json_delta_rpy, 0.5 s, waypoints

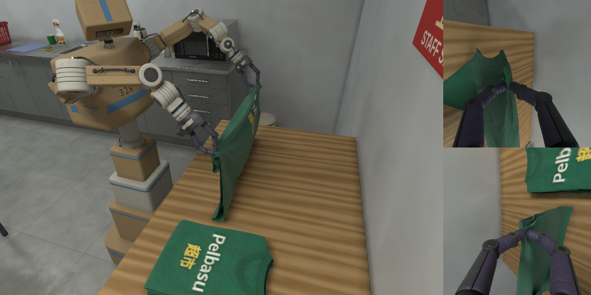R 616 -306 339, 69 1 -73, -73 -1 -69, 1, tips 0 6 143, 0 24 144. L 611 306 337, 68 1 -73, 73 0 68, 1, tips 0 -6 143, 0 -24 145. Base. Camera 897 -992 845, -30 77 -56, 94 33 -4

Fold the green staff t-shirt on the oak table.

{"right": {"position": {"x": 30.1, "y": 0.4, "z": -36.7}, "rotation": {"roll": 0.2, "pitch": -1.0, "yaw": 0.0}, "grip": 0.00, "thumb": {"thumb_x": 0.0, "thumb_y": 20.7, "thumb_z": -15.5}, "index": {"index_x": 0.0, "index_y": -35.1, "index_z": -17.0}}, "left": {"position": {"x": 30.3, "y": 0.0, "z": -36.4}, "rotation": {"roll": -0.3, "pitch": -1.1, "yaw": 0.0}, "grip": 0.00, "thumb": {"thumb_x": 0.0, "thumb_y": -21.2, "thumb_z": -16.0}, "index": {"index_x": 0.0, "index_y": 37.2, "index_z": -18.6}}, "base": {"forward": -0.1, "left": 0.0, "turn_left": 0.0}}
